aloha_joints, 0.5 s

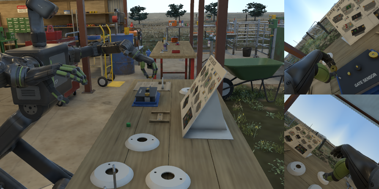R joints 56 140 -68 135 -136 -20 -120, 329 -400 246, 67 19 -71, 69 19 70, 70, tips 15 5 125, 21 89 126, 4 89 125, -12 90 122, -27 91 108. L joints 80 81 -73 119 60 -58 42, 494 346 124, 22 1 -98, -98 5 -21, 18, tips 15 -28 124, 24 -61 125, 6 -61 125, -11 -43 56, -22 -42 51. Torso joints 308. Base. Camera 640 -1142 460, -13 95 -29, 99 12 -3
[1.397, 1.405, -1.273, 2.074, 1.050, -1.018, 0.737, 0.18, 0.015, -0.028, 0.124, 0.024, -0.061, 0.125, 0.006, -0.061, 0.125, -0.011, -0.043, 0.056, -0.022, -0.042, 0.051, 0.978, 2.447, -1.178, 2.355, -2.376, -0.354, -2.091, 0.72, 0.015, 0.005, 0.125, 0.021, 0.089, 0.126, 0.004, 0.089, 0.125, -0.012, 0.090, 0.122, -0.027, 0.091, 0.108, 0.308, 0.000, 0.000, 0.000]

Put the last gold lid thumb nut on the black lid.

[1.398, 1.346, -1.286, 1.968, 1.108, -1.153, 0.683, 0.03, 0.016, -0.040, 0.121, 0.023, -0.054, 0.123, 0.006, -0.056, 0.123, -0.011, -0.043, 0.056, -0.022, -0.042, 0.051, 0.978, 2.447, -1.179, 2.355, -2.376, -0.354, -2.091, 0.72, 0.015, 0.005, 0.124, 0.021, 0.089, 0.126, 0.004, 0.089, 0.125, -0.012, 0.090, 0.122, -0.028, 0.092, 0.108, 0.308, 0.000, 0.000, 0.000]
